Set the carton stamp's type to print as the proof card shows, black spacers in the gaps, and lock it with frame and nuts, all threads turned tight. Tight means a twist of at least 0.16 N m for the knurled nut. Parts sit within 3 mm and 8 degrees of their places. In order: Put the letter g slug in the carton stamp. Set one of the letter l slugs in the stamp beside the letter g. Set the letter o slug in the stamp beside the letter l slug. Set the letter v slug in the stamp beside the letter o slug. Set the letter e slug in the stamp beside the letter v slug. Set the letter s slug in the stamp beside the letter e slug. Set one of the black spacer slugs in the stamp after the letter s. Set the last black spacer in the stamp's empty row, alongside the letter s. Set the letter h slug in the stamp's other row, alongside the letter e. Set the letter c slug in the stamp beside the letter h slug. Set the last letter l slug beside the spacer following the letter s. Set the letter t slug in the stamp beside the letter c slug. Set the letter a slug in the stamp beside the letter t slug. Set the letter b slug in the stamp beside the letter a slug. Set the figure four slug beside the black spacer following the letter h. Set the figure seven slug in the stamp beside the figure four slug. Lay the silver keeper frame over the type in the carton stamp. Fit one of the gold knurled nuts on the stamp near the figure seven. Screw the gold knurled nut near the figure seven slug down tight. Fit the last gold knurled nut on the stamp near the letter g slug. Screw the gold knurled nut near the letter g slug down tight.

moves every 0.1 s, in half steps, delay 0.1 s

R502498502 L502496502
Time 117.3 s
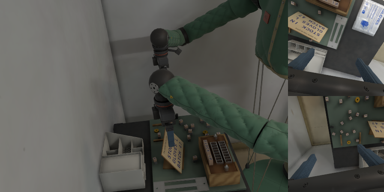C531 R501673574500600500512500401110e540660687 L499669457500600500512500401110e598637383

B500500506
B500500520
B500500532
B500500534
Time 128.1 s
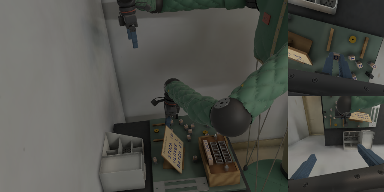C531 R471613553500600500522500402110e504599667 L502718538478598497484500599015e551631424

L590456421500408500500
L596472417500406498500
L596480419498408498500
L598482417498408498500
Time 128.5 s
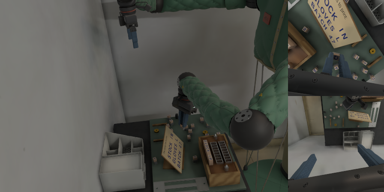C531 R472613553500600500522500402110e504599667 L519711523484598486430499571015e560634414

L598482419500410500500
L598486421500412500500
L590498429498432498500e576514446
L576512440498454498500e567506454
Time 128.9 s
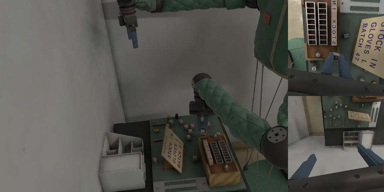C531 R472613553500600500522500402110e504599667 L542708504497598479400499508015e582641397

L545524465500476498500
L516528488
L502518500
hold
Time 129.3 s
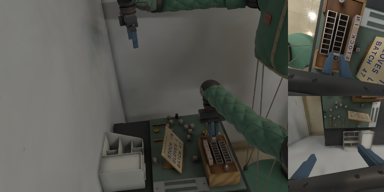C531 R472613552500600500522500402110e504599667 L547713499501598479400500498015e588643393

hold
hold
hold
L502498500
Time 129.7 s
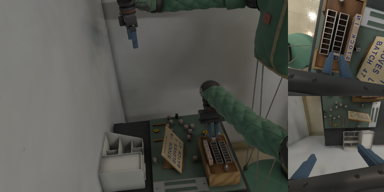C531 R472613552500600500522500402110e504599667 L547713499500598479400500498015e589643393

L502500502
L502500504
hold
hold
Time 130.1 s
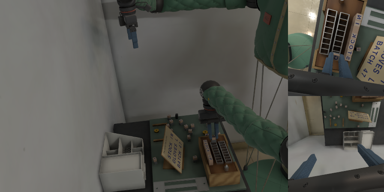C531 R471613552500600500522500402110e504599667 L547713499500598479400500498015e588643394

hold
L502504500
L502512500500498498500
L500514500
L500514502500500498500
